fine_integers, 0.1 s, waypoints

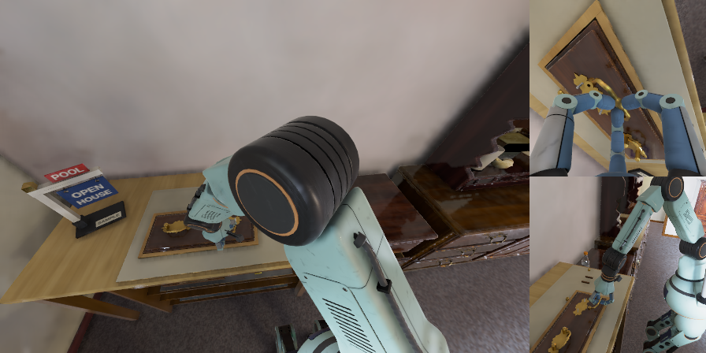R 377 327 86, 25 -4 -97, -48 86 -15, 9, tips 0 -13 132, 12 8 132, -9 5 132. Base. Camera 53 202 724, 69 -7 -72, -10 -99 0
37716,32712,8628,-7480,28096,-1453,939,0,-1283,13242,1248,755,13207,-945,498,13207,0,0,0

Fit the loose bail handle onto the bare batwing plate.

39534,32723,8535,-7367,28135,-1431,0,0,-861,12938,436,124,12582,-488,604,13001,41,20,-3
